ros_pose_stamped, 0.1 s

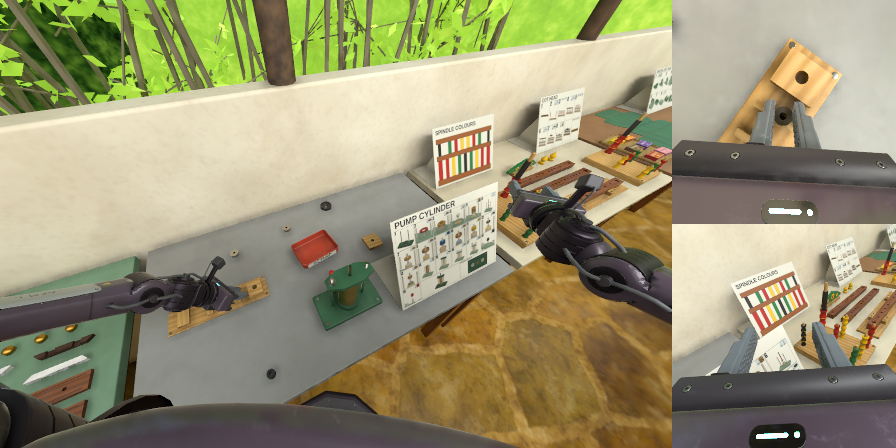R 618 -423 357, 96 -24 -18, -24 -97 0, 61. L 419 347 31, 44 -24 -87, -47 -88 0, 19. Base. Camera 133 8 708, 67 7 -74, 10 -99 0
right_pose: {position: {x: 0.6177, y: -0.4232, z: 0.3572}, orientation: {x: 0.761, y: -0.093, z: 0.637, w: 0.080}}
right_gripper: {position: 0.0611}
left_pose: {position: {x: 0.4189, y: 0.3471, z: 0.0308}, orientation: {x: 0.937, y: -0.235, z: 0.251, w: 0.064}}
left_gripper: {position: 0.0192}
base: {forward: 0.0000, left: 0.0000, turn_left: 0.000}

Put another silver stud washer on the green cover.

right_pose: {position: {x: 0.6176, y: -0.4232, z: 0.3573}, orientation: {x: 0.761, y: -0.093, z: 0.637, w: 0.079}}
left_pose: {position: {x: 0.4189, y: 0.3470, z: 0.0360}, orientation: {x: 0.937, y: -0.235, z: 0.252, w: 0.064}}
left_gripper: {position: 0.0112}
